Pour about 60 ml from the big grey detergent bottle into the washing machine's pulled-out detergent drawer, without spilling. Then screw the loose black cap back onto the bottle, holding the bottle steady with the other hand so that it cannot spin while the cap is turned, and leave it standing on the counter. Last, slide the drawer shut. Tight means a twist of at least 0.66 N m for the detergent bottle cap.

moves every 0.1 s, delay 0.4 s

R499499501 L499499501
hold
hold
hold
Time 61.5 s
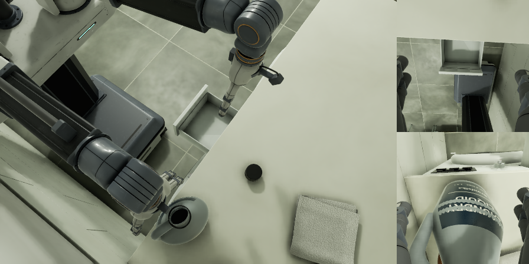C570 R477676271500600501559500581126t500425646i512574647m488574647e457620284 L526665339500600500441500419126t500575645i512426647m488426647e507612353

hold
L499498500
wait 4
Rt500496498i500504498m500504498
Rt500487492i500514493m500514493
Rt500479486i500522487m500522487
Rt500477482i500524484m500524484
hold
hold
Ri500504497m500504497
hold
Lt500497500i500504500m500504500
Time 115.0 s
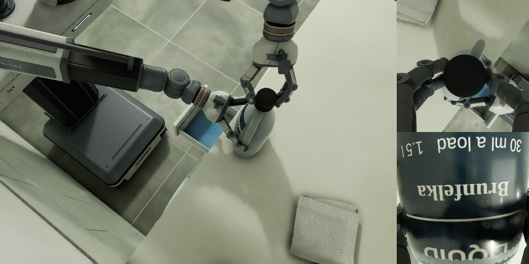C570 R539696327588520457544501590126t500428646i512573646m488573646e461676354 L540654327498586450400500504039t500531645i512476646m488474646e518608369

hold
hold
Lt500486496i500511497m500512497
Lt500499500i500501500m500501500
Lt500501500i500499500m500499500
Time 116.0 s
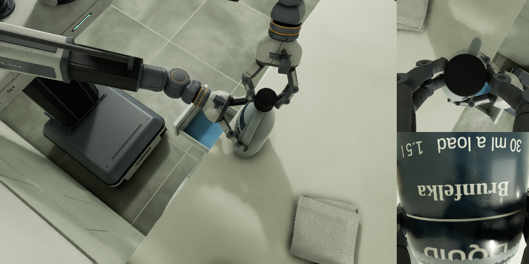C570 R539696327588520457544501590126t500428646i512573646m488573646e461676354 L540654327493586450401501514043t500534645i512474647m488473647e522608369

Lt500499500i500497500
Lm500499500
Li500501500
hold
L499499500500499500500
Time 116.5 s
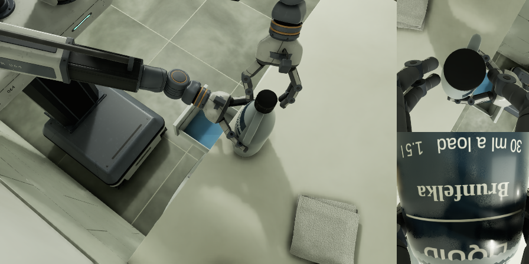C570 R539696326588520457544500590126t500428646i512573646m488573646e461676354 L540654328493586450401500514059t500539645i512462647m488464647e523608369

L499499500500496500500
L498499500500488500500
L497498500500478500500
L496498500500469500500
L496498500501462500500
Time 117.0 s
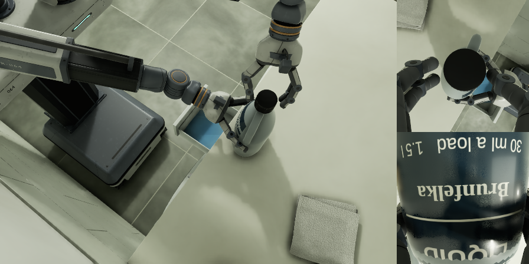C570 R539696326588520457544500590126t500428646i512573646m488573646e461676354 L540654328493586450401500513058t500538645i512463647m488463647e523608369

L495498499501458499500
L495499498500457499500
L496499497500458499500
L497499497500459500500
L498498498500465500500
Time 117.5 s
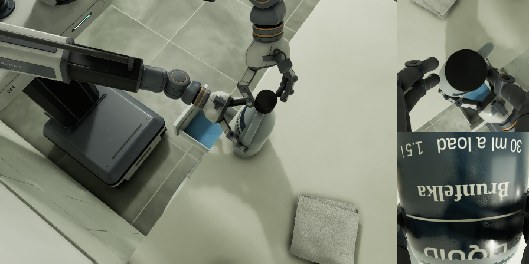C570 R539696326588520457544500590126t500428646i512573646m488573646e461676354 L540654328517587453406500465058t500538645i512463647m488463647e511609369

L498498499500475500500
L499499499500485500500
hold
L499499500
hold
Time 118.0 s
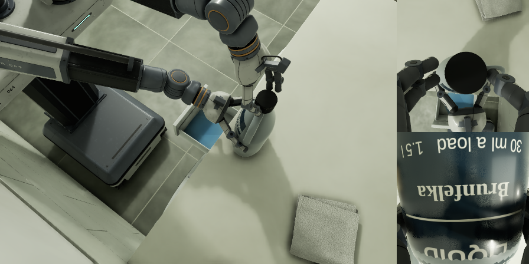C570 R539696326588520457544500590126t500428646i512573646m488573646e461676354 L539654327543587474449500414058t500538645i512463647m488463647e495609358

hold
Lt500496500i500504500m500504500
Lt500495500i500505500m500505500
Lt500495500i500505500m500505500
Lt500495500i500505500m500505500
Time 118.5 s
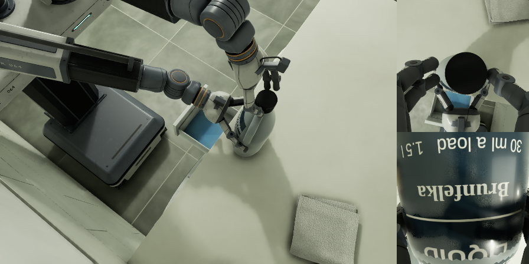C570 R539696326588520457544500590126t500428646i512573646m488573646e461676354 L539654327545587478456500410058t500538645i512463647m488463647e493609355

Lt500501500i500505500m500505500
Lt500501500i500505500m500505500
Li500505500m500505500
Li500505500m500505500
Li500505500m500505500
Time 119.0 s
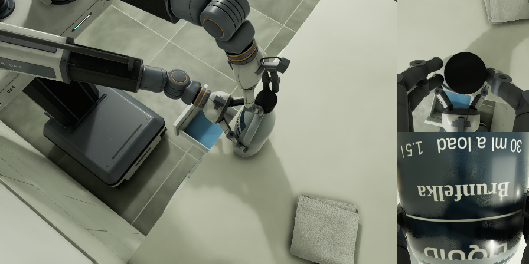C570 R539696326588520457544500590126t500428646i512573646m488573646e461676354 L539654327545587478456500410048t500534646i512469647m488469647e493609355

Li500505500m500505500
Lt500495499i500504499m500504499
Lt500483496i500511496m500511496
Lt500473492i500518494m500518494
Lt500471490i500521492m500520492
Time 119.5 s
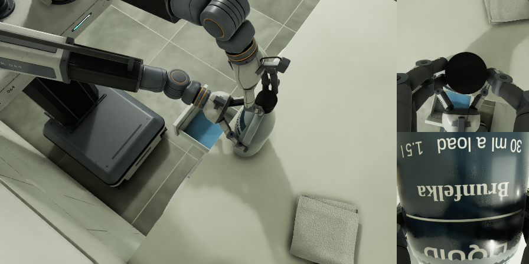C570 R539696326588520457544500590126t500428646i512573646m488573646e461676354 L539654327545587478456500410043t500535646i512475647m488475647e493609355

Lt500471490i500522492m500522492
hold
hold
L500499501500508499500
L500499501500515500500
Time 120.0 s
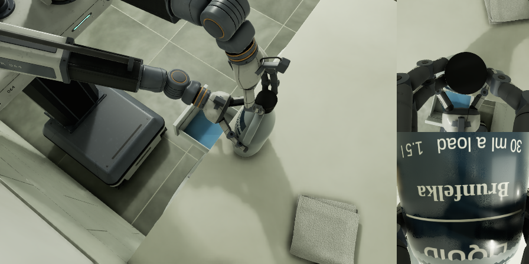C570 R539696326588520457544500590126t500428646i512573646m488573646e461676354 L539654327545587478456500410039t500532645i512476646m488477646e493609355

L500499502500519500500
L500499502500520500500
L500499502499521500500
L501499502499520500500
L500499501500514500500m500519494
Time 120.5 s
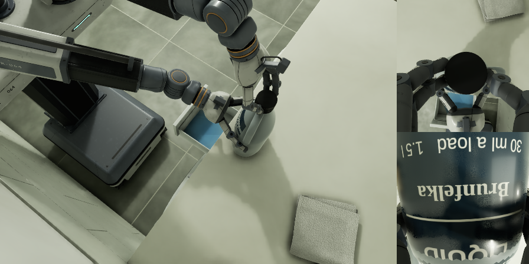C570 R539696326588520457544500590126t500428646i512573646m488573646e461676354 L539654327542587473445500416039t500532645i512476646m488477646e494609357

hold
hold
hold
L500499501500511500500
L500499501500518500500
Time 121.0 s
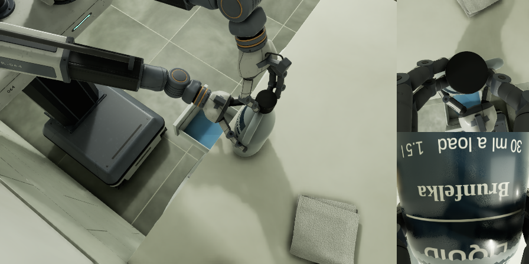C570 R539696326587520455546500589126t500428646i512573646m488573646e462676355 L539655327533587462425500434038t500533645i512476646m488478645e499609364

L500499501500515499500
Ri500474505m500472506 L500499501
hold
L500498500500503500500
hold
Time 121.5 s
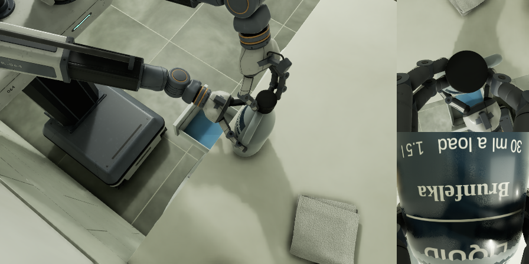C570 R539696326587520455546500589126t500427646i512572646m488573646e462676355 L539655328528587459417500444038t500533645i512476646m488479645e502609365

L500499501500508500500
L500499501500515500500
L501499501500517500500
L500499500500512499500t500470490m500516496
hold
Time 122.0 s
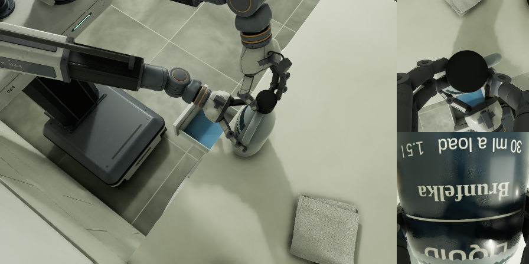C570 R539696326587520455546500589126t500427646i512572646m488573646e462676355 L539655328527587458416500445038t500533645i512476646m488479645e503609366

L499499499
hold
R499503501t500525506i500481505m500479505 Lt500478494i500518495m500511497
Rt500508503i500494502m500493502 Lt500492499i500506499m500504499
Rt500499500i500501500m500501500 Lt500501500i500499500m500499500
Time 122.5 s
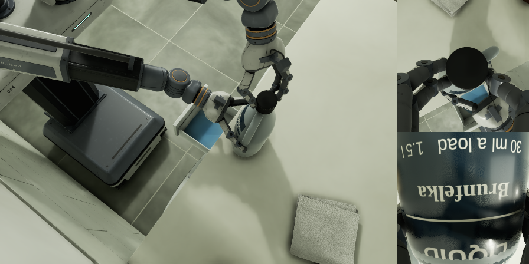C570 R539696326587520455546500589126t500427646i512572646m488572646e462676355 L540654328521587455409500459037t500532645i512476646m488481645e506609368

Rt500499499i500502500m500502500 Lt500502500i500498500m500498500
Rt500498499i500503499m500503499 Lt500503500i500497500m500496500
Rt500498499i500504499m500503499 Lt500504500i500497500m500495500
Rt500489493i500511494m500511494 Lt500511500i500485500m500479501
Rt500487491m500510494 Lt500512500i500484500m500473500
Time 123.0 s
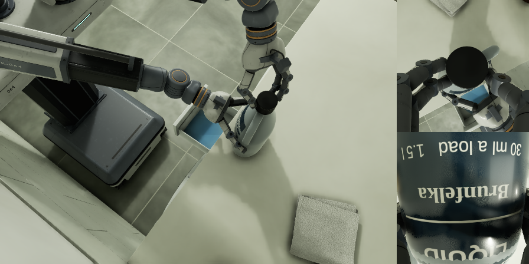C570 R539697326587520456545500589126t500424645i512574646m488574646e462676354 L540654328521587454409500460040t500534645i512474647m488480646e506609368

Rt500492495 Lt500507500m500479500
R499498500t500498499 Lt500502500m500492500
Lt500499500m500501500
hold
hold
